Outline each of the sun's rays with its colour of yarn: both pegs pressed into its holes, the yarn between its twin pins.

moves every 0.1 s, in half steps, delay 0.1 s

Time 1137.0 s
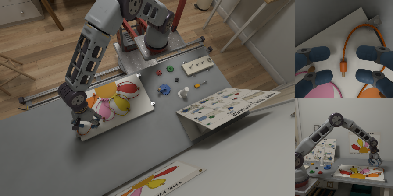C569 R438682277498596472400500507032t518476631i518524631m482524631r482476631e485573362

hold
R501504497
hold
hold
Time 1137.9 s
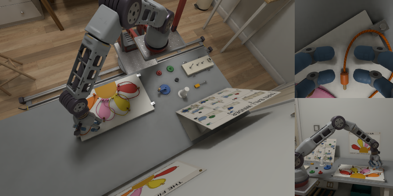C569 R438687275499597474400500507022t518482631i518520631m482520631r482480631e484577358

R500512500t500498500i500499500m500499500r500501500
R500510500
R500512500t500501499i500497499m500497499r500503499
R500512500t500501500i500499500m500499500r500501500
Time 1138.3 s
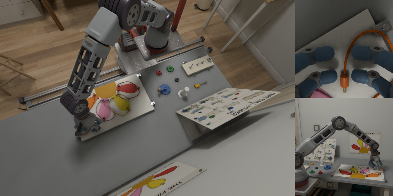C569 R438689275499597475400500506021t518481631i518518630m482518630r482483630e484578357

R500512500i500499500m500498500r500502500
R500508500t500503499i500496498m500496498r500504498
R500508500t500501500i500501500m500501500r500499500
R500506500i500501501
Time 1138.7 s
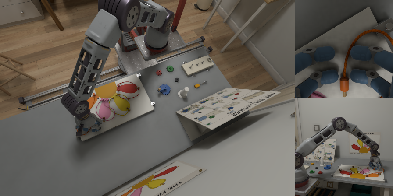C569 R438692275499597475400500506018t518482630i518516630m482515630r482485630e483579357

R500508500
R500500500m500502501r500498501
Rm500502502
Rr500498502
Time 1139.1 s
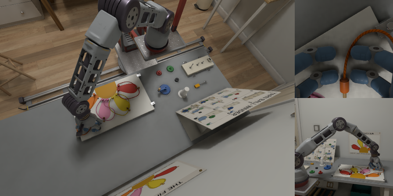C569 R438692275499597475400500506018t518483630i518517631m482516630r482484630e483579357

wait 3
Rt500501500i500499500m500501501r500499501
Rt500504501i500496500m500497501r500503501
Rt500505500i500495500m500496500r500504500
Rt500505500i500495500m500495500r500505500
Rt500504500i500495500m500495500r500505500
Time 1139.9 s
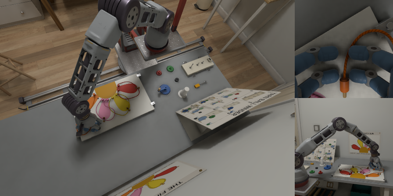C569 R438692275499597475400500506011t518487631i518513631m482514630r482486630e483579357

Rt500503500i500495500m500495500r500505500
Rt500503500i500495500m500496501r500504501
Rt500503500i500495500m500496501r500504501
Rt500504500i500495500m500496501r500505501
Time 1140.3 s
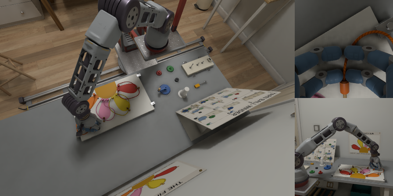C569 R438692275499597475400500506001t518491631i518508631m482509630r482491630e483579357

Rt500504500i500495500m500495500r500505500
Rt500504500i500494500m500494500r500506500
Rt500505499i500494499m500494499r500506499
Rt500506499m500498499r500502499
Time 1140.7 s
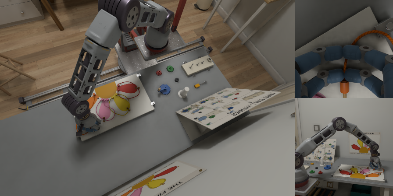C569 R438692275499597475400500506000t518493632i518505633m482507632r482493632e483579357

Rt500506498
Rt500503497i500494496m500496497r500504497
Rt500504496i500491494m500492496r500508496
Rt500507494i500488491m500489494r500511494
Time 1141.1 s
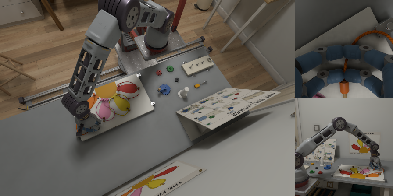C569 R438692275499597475400500506000t518494633i518505633m482507631r482493631e483579357

Ri500487492m500489494
Rr500511494
R500502500
R498486501496500500500
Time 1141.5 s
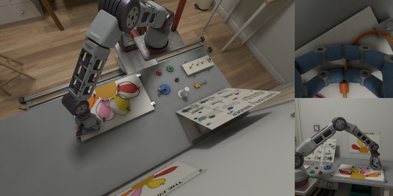C569 R438692275499597475400500506000t518494632i518505632m482507631r482493631e483579357

R499464503494500501500
R492434512487500501500
R487414524485500500500
R475400540480500500500
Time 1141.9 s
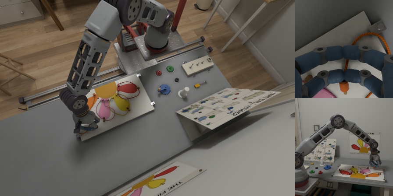C569 R437683276498595469400500506000t518494632i518504632m482507631r482493631e484575360

R470402549480500500500
R465404558480500500500
R465406558480498500500
R463408559481498502500
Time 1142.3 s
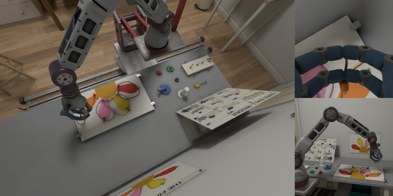C569 R431663286498590456400500506000t518494632i518504632m482507631r482493631e486561375

R464408556481500502500
R465408558482500499500
R463408559482500499500
R462410561480500500500
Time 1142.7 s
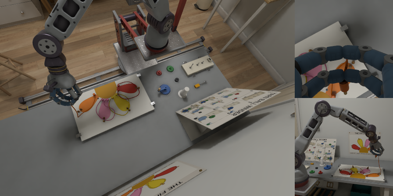C569 R424644298497583444400500505000t518494632i518504632m482507631r482494631e489552389

R461412562481500502500
R461412562481500502500
R462412561482498499500
R462412561482498499500
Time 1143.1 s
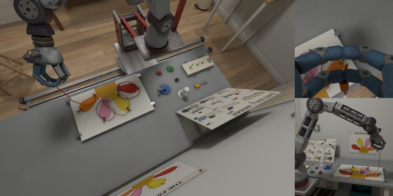C569 R416625310496575434400500505000t518494632i518504632m482507631r482494631e492547400

R462416561483500501500
R468432550483500501500
R473454537485500500500
R478494515489500501500
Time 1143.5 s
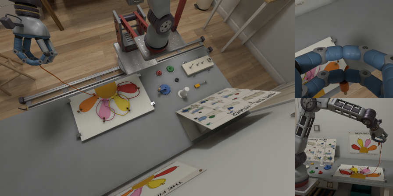C569 R409609321497566425400500505000t518494632i518504632m482507631r482494631e493544409

R485528496494500501500
R486564475496500500500
R487584466494500501500
R489580467494500501500
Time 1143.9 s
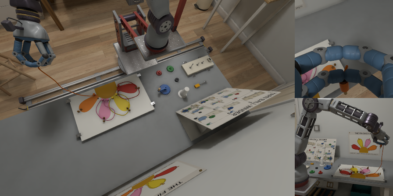C569 R405616319496562422400500505000t518494632i518504632m482507631r482494631e490546408

R491560476496500500500
R495532485
hold
R500502500
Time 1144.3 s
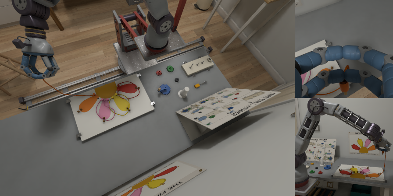C569 R404627315497560420400500504000t518494632i518504632m482507631r482494631e483550404

hold
hold
hold
hold
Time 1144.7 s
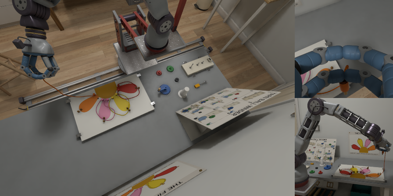C569 R404627315497560420400500504000t518494632i518504632m482507631r482494631e483550404

hold
hold
hold
hold
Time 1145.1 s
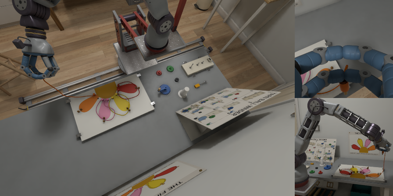C569 R404627315497560420400500504000t518494632i518504632m482507631r482494631e483550404

hold
hold
hold
hold
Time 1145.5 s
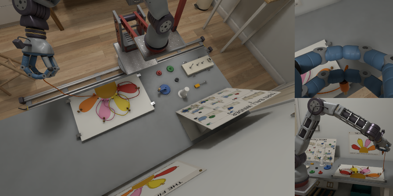C569 R404627315497560420400500504000t518494632i518504632m482507631r482494631e483550404

hold
hold
hold
hold
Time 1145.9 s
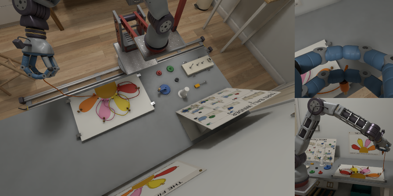C569 R404627315497560420400500504000t518494632i518504632m482507631r482494631e483550404

hold
hold
hold
hold
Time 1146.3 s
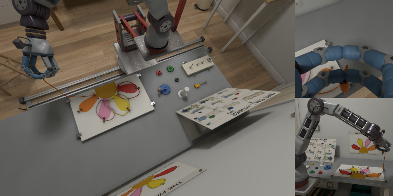C569 R404627315497560420400500504000t518494632i518504632m482507631r482494631e483550404

hold
hold
hold
R513508485497500499500
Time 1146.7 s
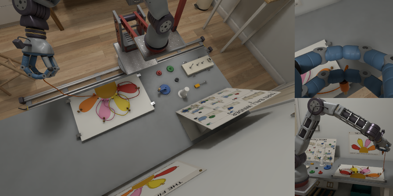C569 R404627315497560420400500504000t518494632i518504632m482507631r482494631e483550404

R526518470496500500500
R544530451492500502500
R552534441489500501500
R567540436489500501500m500489494
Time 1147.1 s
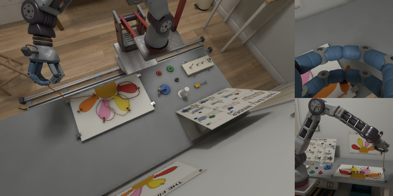C569 R410631308496557418400500504000t518494632i518504632m482507631r482494631e484550402

R575542443487500501500
R585544454487500501500
R585548465487500500500
R577560476487500500500
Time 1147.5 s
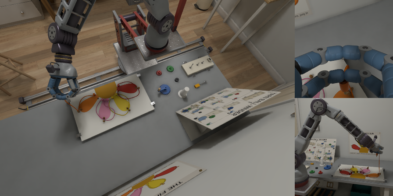C569 R426640297496550413400500504000t518494632i518504632m482507631r482494631e487550396

R560578481489500501500
R533594489489500501500
R511602495487500501500
R493598508487500500500
